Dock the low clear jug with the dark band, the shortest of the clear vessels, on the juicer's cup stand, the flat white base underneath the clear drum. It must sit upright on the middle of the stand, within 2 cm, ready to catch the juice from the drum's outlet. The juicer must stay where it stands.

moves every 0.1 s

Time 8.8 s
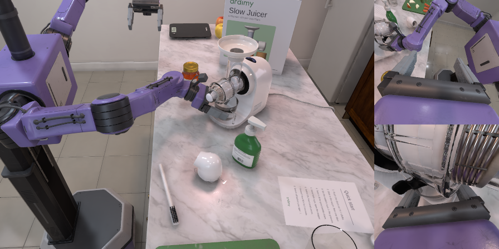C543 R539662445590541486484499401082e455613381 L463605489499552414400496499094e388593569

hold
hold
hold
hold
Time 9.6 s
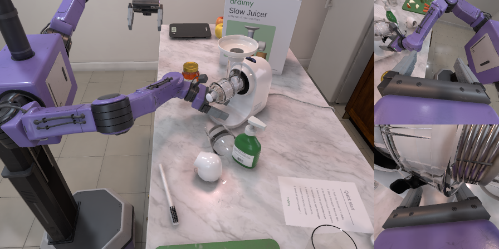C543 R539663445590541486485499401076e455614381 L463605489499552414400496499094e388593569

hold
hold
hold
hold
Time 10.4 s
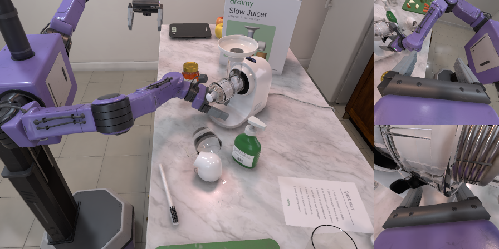C543 R539663445590541486484499401076e455614381 L463605489499552414400496499094e388593569

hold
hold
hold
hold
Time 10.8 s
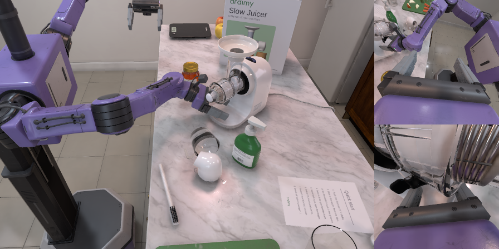C543 R539663445590541486484499401076e455614381 L463605489499552414400496499094e388593569

hold
R493499498501500501517
R486498496502501502500
R474497493505503504500
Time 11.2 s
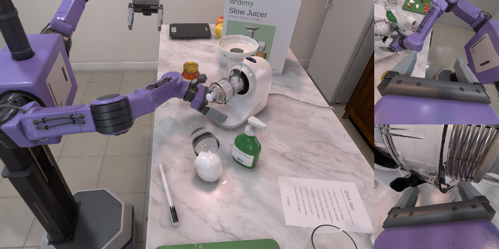C543 R537663444590542486484500401093e455613379 L464605489499552414400496499094e388593569

R466495489507506506500
R459494486510508509500
R457493483512509511500
R459494482514510513500
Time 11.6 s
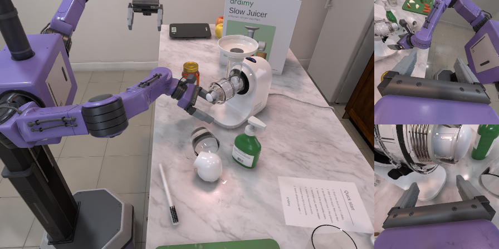C543 R525661440584551484476509403093e453609372 L463605489499552414400496499094e388593569

R463494482515511514500
R468494483515511515500
R472495484514511515500
R475496484514511515500
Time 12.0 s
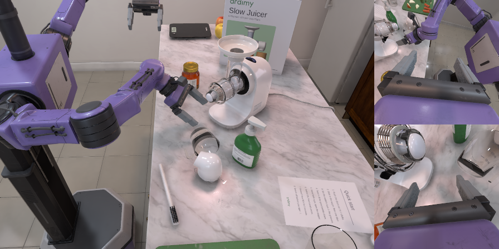C543 R514659435574565485464519409093e450607363 L463604489499552414400496499094e388593569

R478496485514511515500
R481496485514511515500
R484496485514510515500
R487497485514510515500
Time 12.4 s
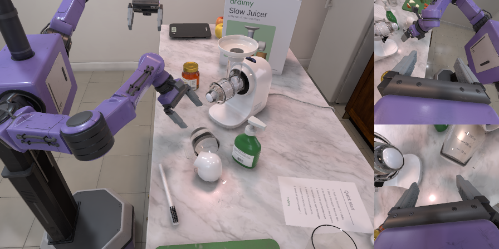C543 R506657429560580488449526418093e447609355 L463604489499552414400496499094e388593569

R489496486514510515500
R492496486513511515500
R494496486513511515500
R496496486513511515500
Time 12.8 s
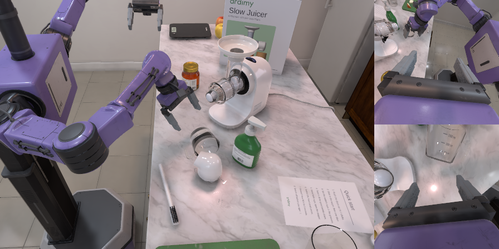C543 R502656424541591497432528432093e445611349 L463604489499552414400496499094e388593569

R498496486513510515500
R501496485513510515500
R504495485513510515500
R507494484513511515500
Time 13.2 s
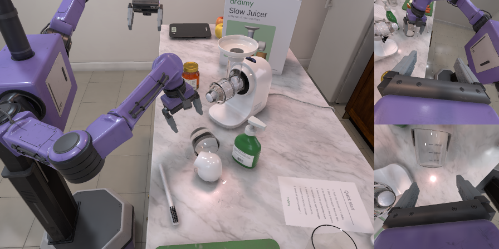C543 R502655419524597508420525446093e443614345 L463604489499552414400496499094e388593569

R509494483513511515500
R513493481512511515500
R517492479512510515500
R521492478511509513500
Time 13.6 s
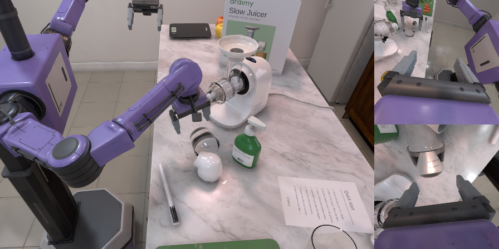C543 R506652412508598521410516460093e443616344 L463604489499552414400496499094e388593569

R522492477509508511500
R519493481506506508500
R514494485504504505500
R508496492
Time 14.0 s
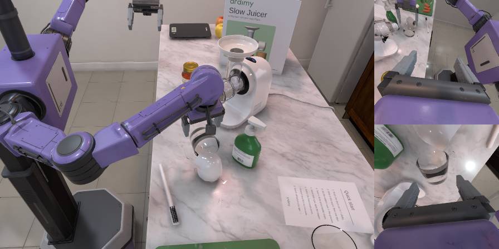C543 R513650406499596529406509468093e444616347 L464605489499552414400496499094e388593569

hold
hold
hold
R500506501
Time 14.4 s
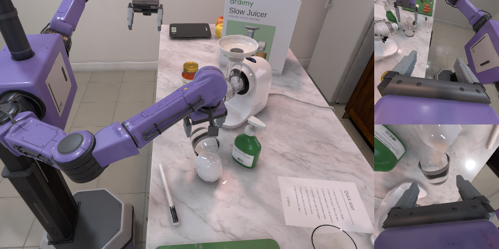C543 R514649404499595530405508469093e444615347 L463604489499552414400496499094e388593569

R501514502
R501525503
R502533504
R501535504
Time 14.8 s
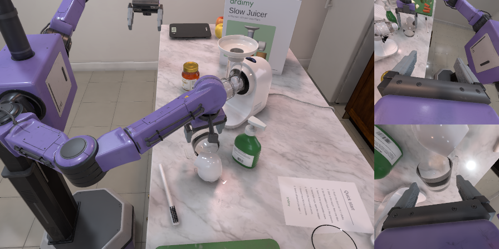C543 R515656405499595530405508469093e444618346 L463605489499552414400496499094e388593569

R501532504
R501525503
R501519502
R500511501
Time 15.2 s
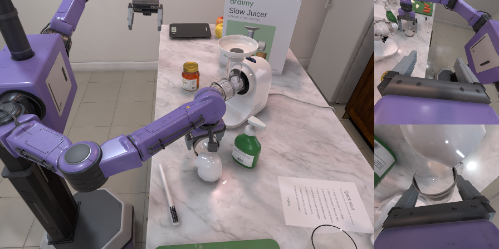C543 R515667406499595530405508469093e445623346 L463605489499552414400496499094e388593569

hold
R500501500
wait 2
R500500500501500500481
hold
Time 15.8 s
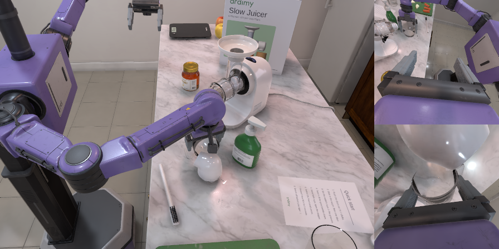C543 R515667407499595530405508469093e445623346 L463605489499552414400496499094e388593569

hold
hold
hold
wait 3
R499499501
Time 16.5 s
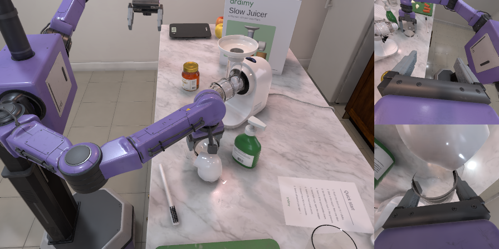C543 R515667407498595531405508469083e445624346 L463605489499552414400496499094e388593569

R498493502
R496486504
R490476507499500499500
R483472509497499498500
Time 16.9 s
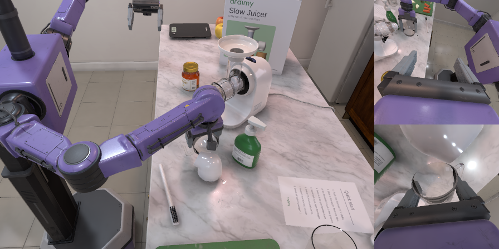C543 R514664408499595531405509469083e444622346 L464605489499552414400496499094e388593569

R482476507492496496500e497488498
R485484504487492494500
R490491502484490492500
R494495502482489491500
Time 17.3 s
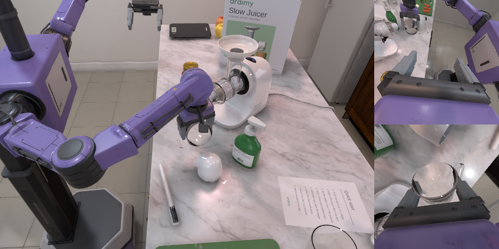C543 R508657410504598518408511461083e444617346 L463604489499552414400496499094e388593569

R495497502482489490500
R496497502482488490500
R496497501483488490500
R496497502483488490500
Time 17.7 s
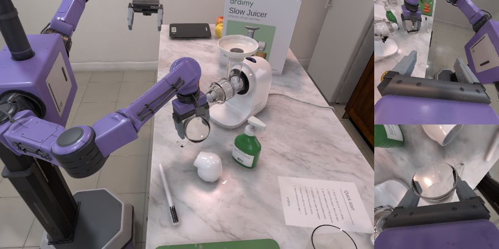C543 R507656410514599498416511446083e444612348 L463605489499552414400496499094e388593569

R497498502484488490500
R498499503484488490500
R499499504484487490500
R499499504484487489500
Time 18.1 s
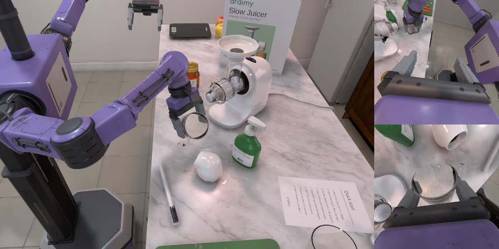C543 R506656411526595484425510434083e444607351 L463605489499552414400496499094e388593569

R500499505485487489500
R500500506485487489500
R501500507486486489500
R501500508486486488500
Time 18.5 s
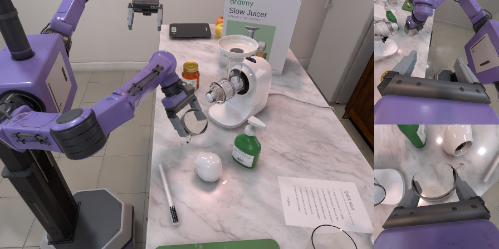C543 R506656413544585472440505420083e445604354 L463605489499552414400496499094e388593569

R502500509487485488500
R503501510487485487500
R504502512488485487500
R505503514489486486500
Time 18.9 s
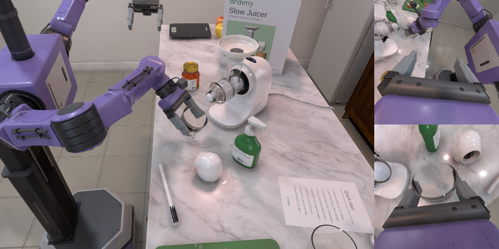C543 R507656416562572469455499411083e445601356 L463604489499552414400496499094e388593569

R507503516491486485500
R509504518492486484500
R512505521494486483500
R515506523496487482500
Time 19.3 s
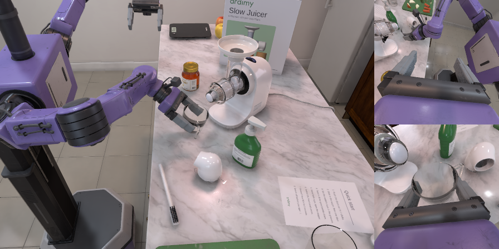C543 R510657422577558472469496405083e446601360 L463605489499552414400496499094e388593569

R519507524498489483500
R523508523500492485500
R523506518501495490500
R519505512
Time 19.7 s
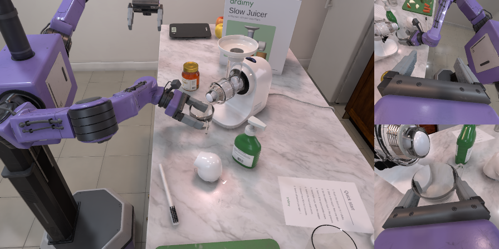C543 R518660430590540482481499402083e450605365 L463605489499552414400496499094e388593569

R511502506
hold
hold
hold
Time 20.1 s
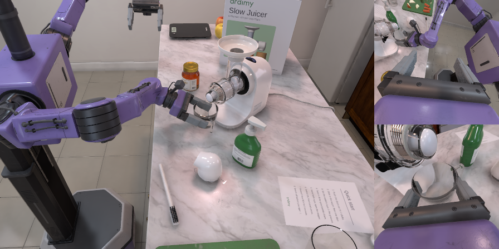C543 R521660432590539483481500402083e451606367 L464605489499552414400496499094e388593569

hold
R505500503
R511500507500501500500
R520500512500502499500
